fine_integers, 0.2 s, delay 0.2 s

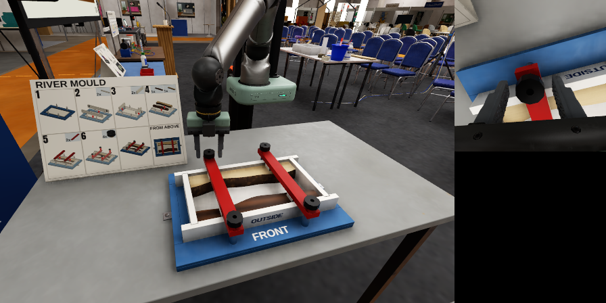R 557 -343 95, 0 0 -100, 19 98 0, 52. Base. Camera 1081 -446 437, -81 24 -53, 27 96 3
55687,-34350,9497,2934,31239,-39,5244,0,0,0

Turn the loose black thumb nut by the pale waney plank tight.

55650,-34237,9487,-11784,29077,-30,5243,-2,0,1
